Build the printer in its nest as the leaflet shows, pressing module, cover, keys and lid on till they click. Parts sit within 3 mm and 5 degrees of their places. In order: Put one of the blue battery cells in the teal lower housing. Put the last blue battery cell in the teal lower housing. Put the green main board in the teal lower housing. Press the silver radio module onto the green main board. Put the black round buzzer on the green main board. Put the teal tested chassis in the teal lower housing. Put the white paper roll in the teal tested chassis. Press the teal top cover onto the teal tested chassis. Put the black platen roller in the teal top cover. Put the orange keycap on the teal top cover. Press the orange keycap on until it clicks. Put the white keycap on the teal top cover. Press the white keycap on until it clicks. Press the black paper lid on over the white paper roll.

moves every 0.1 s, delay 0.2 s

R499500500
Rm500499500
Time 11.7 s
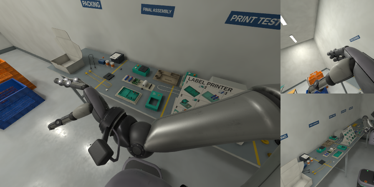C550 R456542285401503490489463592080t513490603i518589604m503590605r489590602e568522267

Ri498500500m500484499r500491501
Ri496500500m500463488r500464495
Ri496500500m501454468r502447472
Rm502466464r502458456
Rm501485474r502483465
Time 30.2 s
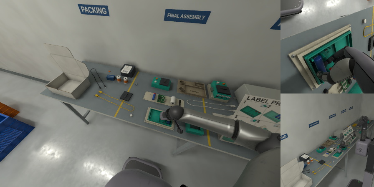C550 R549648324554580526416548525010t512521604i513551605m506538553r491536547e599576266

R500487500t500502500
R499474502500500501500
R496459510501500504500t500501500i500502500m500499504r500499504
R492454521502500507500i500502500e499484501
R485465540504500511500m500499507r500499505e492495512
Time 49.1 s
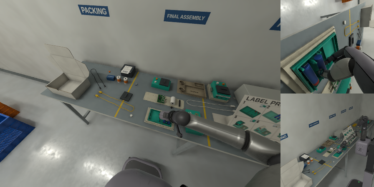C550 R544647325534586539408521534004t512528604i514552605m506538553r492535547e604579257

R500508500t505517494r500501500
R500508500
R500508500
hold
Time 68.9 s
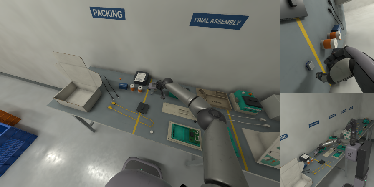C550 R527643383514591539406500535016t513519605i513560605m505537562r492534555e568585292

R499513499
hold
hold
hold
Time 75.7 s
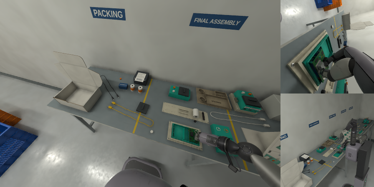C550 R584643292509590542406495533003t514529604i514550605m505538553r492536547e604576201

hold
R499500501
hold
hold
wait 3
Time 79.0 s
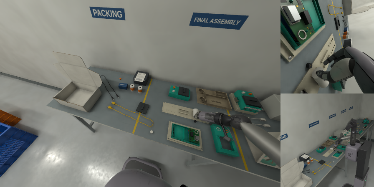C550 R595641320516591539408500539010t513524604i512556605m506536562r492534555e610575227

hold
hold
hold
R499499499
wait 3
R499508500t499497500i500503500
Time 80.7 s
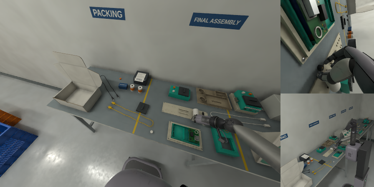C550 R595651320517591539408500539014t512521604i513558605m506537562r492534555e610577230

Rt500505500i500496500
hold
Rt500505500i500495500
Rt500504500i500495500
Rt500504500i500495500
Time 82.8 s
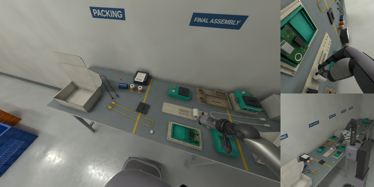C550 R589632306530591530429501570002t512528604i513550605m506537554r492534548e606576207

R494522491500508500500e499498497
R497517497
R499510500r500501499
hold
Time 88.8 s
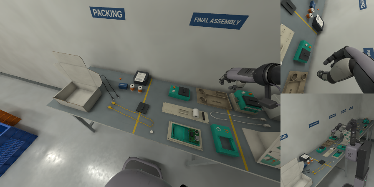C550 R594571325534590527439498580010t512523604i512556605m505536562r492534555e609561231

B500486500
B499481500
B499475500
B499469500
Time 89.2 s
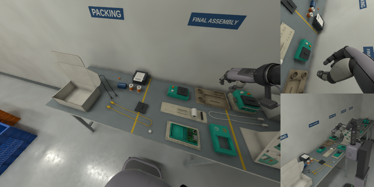C550 R595571325534590527440499580010t512523604i512556605m505536562r492534555e609561230

B499464501
R500500500 B499460501
B499455500
B499450500
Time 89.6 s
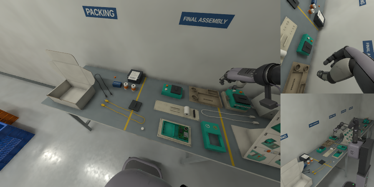C550 R595571325534590527440499580010t512523604i512556605m505536562r492534555e607561231

B499446500
B499443501
B498439501
B498436501
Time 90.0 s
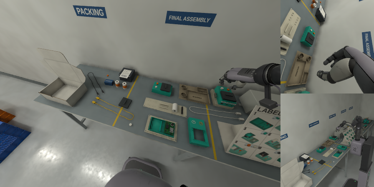C550 R594571325534590527440498580010t512523604i512556605m505536562r492534555e609561231

B498433500
B499430500
B498428501
B498427501
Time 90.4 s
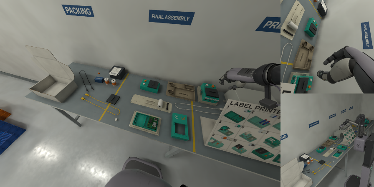C550 R594571325534590527440499580010t512523604i512556605m505536562r492534555e609561231

B498426501
B498425500
B498425500
B498425501
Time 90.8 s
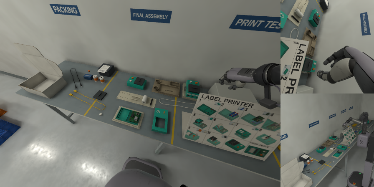C550 R594571325534590527440499580010t512523604i512556605m505536562r492534555e609561231

B499426501
B498427501
B498428500
B498430500
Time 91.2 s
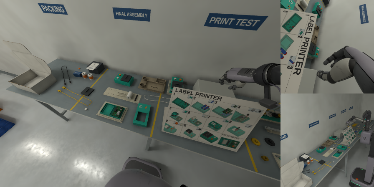C550 R594571325534590527440498580010t512523604i512556605m505536562r492534555e605561232

B499432500
B499435501
B498438501
B498442501
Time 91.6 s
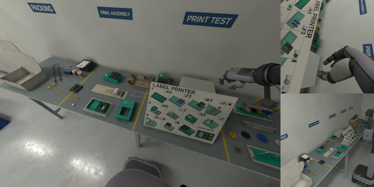C550 R594571326534590527440498580010t512523604i512556605m505536562r492534555e608561231

B499445500
B499449500
B499454500
B499459501
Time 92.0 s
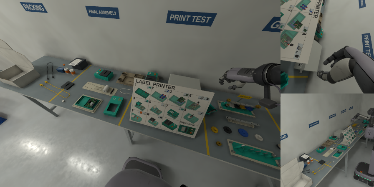C550 R594571326534590527440498580010t512523604i512556605m505536562r492534555e608561231

B499464501
B499469500
B499474500
B500479500
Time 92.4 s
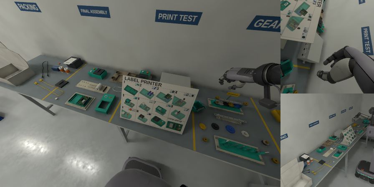C550 R594571326534590527440498580010t512523604i512556605m505536562r492534555e608561231

B500485500
B500491500
hold
hold
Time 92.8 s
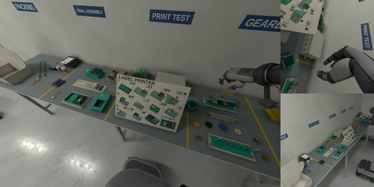C550 R594571326533590527440498580010t512523604i512556605m505536562r492534555e608561231

hold
hold
hold
hold
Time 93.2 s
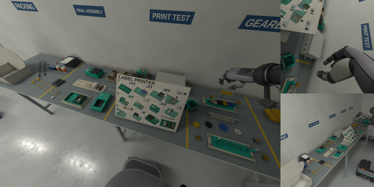C550 R594571325534590527439499580010t512523604i512556605m505536562r492534555e609561231

hold
hold
B502497500
B506487499
B513473499
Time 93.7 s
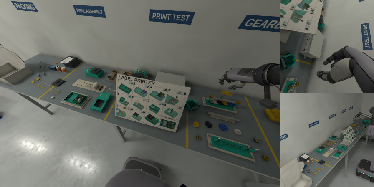C550 R594571325534590527440499580010t512523604i512556605m505536562r492534555e609561231

B519460499
B523452498
B525448497
B525449498
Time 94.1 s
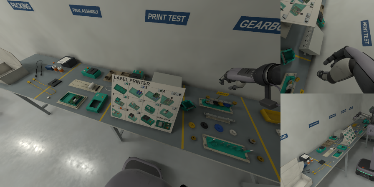C550 R595571325534590527440499580010t512523604i512556605m505536562r492534555e613561231

B522454498
B517463499
B512476499
hold
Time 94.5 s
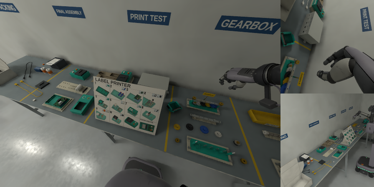C550 R594572325533590527440498580010t512523604i512556605m505536562r492534555e608561230

hold
hold
hold
hold
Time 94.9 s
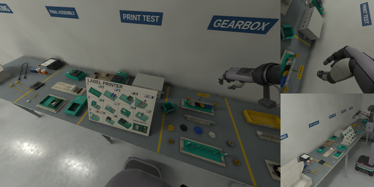C550 R594571326534590527439499580010t512523604i512556605m505536562r492534555e609561231

hold
hold
hold
hold
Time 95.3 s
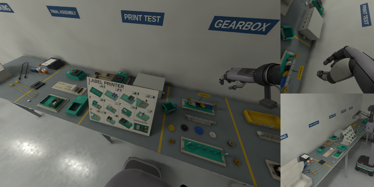C550 R594571325533590527440498580010t512523604i512556605m505536562r492534555e608561231

hold
R494502503500495500500t500495500i500504500
R487506506499488500500t500487500i500513500
R478510510498480500500t500480500i500520500
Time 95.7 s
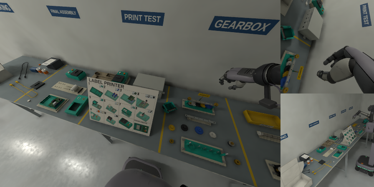C550 R594571325534590527439498579010t512523604i512556605m505536562r492534555e609561231

R472514514498474500500t500475500i500524500
R467516517497469500500t500478499i500521498
R464518518497466501500
R463518519497464501500
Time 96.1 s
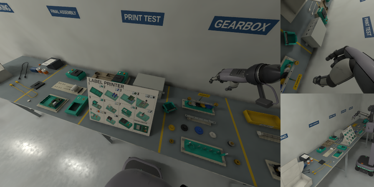C550 R587575330526591533421500562047t512499605i512581606m505536562r492534555e608561237

R463519519497464501500
R463519519498464500500e488506543
R463519519498464500500
R465520518498464500500
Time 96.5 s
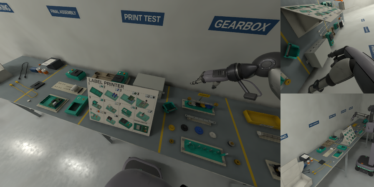C550 R573582336509593537403501523058t512490603i512587605m505536562r492534555e605561250

R467523517497465500500
R471532515498471500500
R475542513498478500500
R484554508499488500500
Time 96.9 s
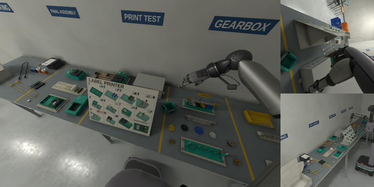C550 R561590343493594534402501479059t512490603i512587605m505536562r492534555e598563267

R491563504
R497569500500499500500
R498568499e500533500
R499561499
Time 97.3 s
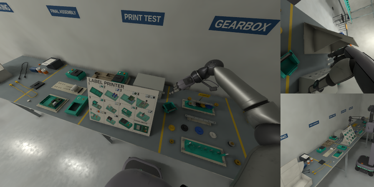C550 R556610346488594532406500465059t512490603i512587605m505536562r492534555e596571271

R499551500
R499536499
R499522499
R499510499
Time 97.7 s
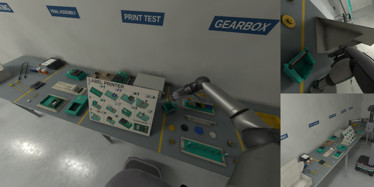C550 R556631346488594531406500465059t512490603i512587605m505536562r492534555e595581271

hold
hold
hold
hold
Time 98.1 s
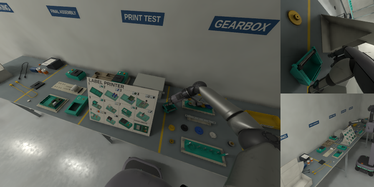C550 R556635346488594532406500465059t512490603i512587605m505536562r492534555e595582271

hold
R498499499
hold
R498498499
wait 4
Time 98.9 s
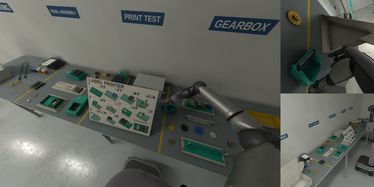C550 R556635346488594532406500465059t512490603i512587605m505536562r492534555e595581271

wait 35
R497508500
R496517500
R496523500
R497522500501499500500
R498517500
R499513500
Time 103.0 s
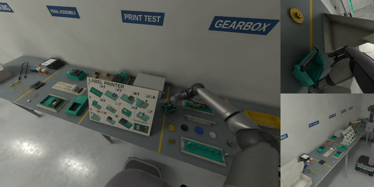C550 R555641346488594532406500465059t512490603i512587605m505536562r492534555e594584272

hold
R499503499
hold
Ri500503499
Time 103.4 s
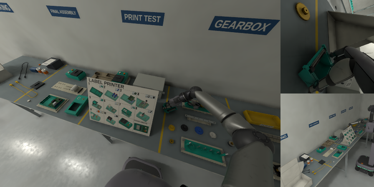C550 R555645346487594532407500464059t512490603i512587604m505536562r492534555e593586273

Ri501503499
hold
hold
Rt500509501i500495501
hold
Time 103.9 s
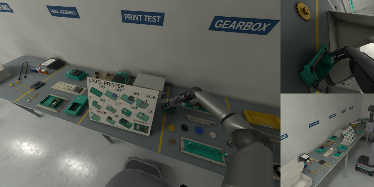C550 R555646346487594532407500464060t512490603i513589604m505536562r492534555e593586272

Rt500505501i499498501
Rt500507502i500494502
Rt500511502i500491502m500500498r500500498
Rt500512502i500489503m500500497
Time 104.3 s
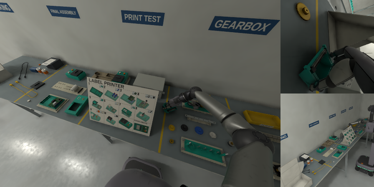C550 R555646346487594532407500464054t513494604i513586605m505536562r492534555e593586272

R499493500t500513502i500488503r500500497
R499481500t500514502i500487503m500500497
R499464500t500515502i500485503r500500498e505486498
R498447499t501516501i501486502m500500497r500500498e507480495
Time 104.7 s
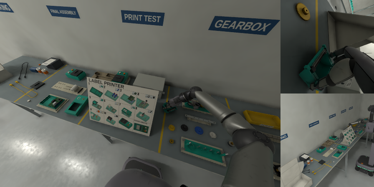C550 R555643346487594532407500464051t512497605i512584605m505536559r492534552e593585272

R498434500t501510500i501492501r500500498e506475496
R498426500t500507499i500494500m500500497r500500498e504471498
R498435500t499488498i499514497m500500499r499500500e501474500
R499460499t499492498i499512497m500500507r500500506
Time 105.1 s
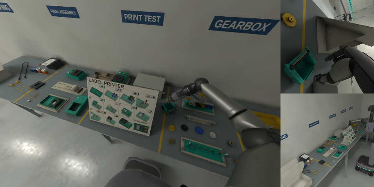C550 R555622346488594533407500464025t513514606i513568608m505536556r492534550e595576271

Rt500497499i500509498r500500506
Ri500499499
Rt500505500i500497500
Rt500505500i500496500
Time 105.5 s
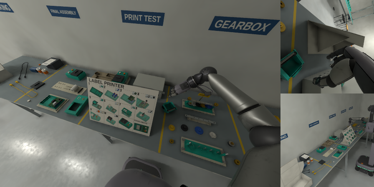C550 R555612346488594532407500464038t512507605i512579606m505536562r492534555e596572271

Ri500496500
Rt500503500i500496500
Rt500502500i500496500
Rt500502500i500496500
Rt500503500i500496500
Rt500503500i500496500
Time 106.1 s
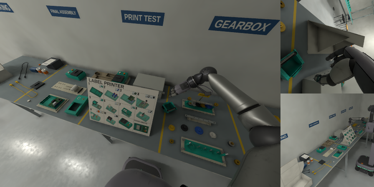C550 R555613346487594532407500464026t512514605i513569606m505536562r492534555e596572271

Rt500503500i500496500
Rt500504500i500495500
Rt500504500i500495500
Rt500504500i500494500
Rt500504500i500494500
Rt500504500i500494500
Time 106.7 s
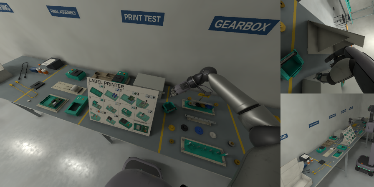C550 R555613346487594532407500464018t513519605i513563606m505536562r492534555e596572271

Rt500504500i500494500
Rt500504500i500494500
Rt500504500i501494500
Rt500505500i501493500
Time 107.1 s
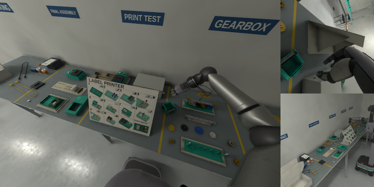C550 R555613346487594532407500464010t513524605i513556606m505536562r492534555e596572271

Rt500505500i501493500
Rt500505500i501493500
Rt500505500i501493499
Rt500493500i499507500
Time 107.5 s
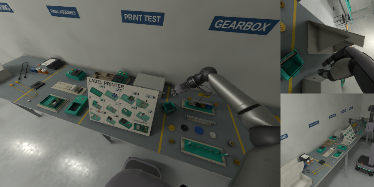C550 R555613346487594532407500464001t513528605i514549606m505536562r492534555e596572271

Rt500484500i498520500
Rt500481500i498526500
Rt500475500i500523500
Rt500475499i500526498
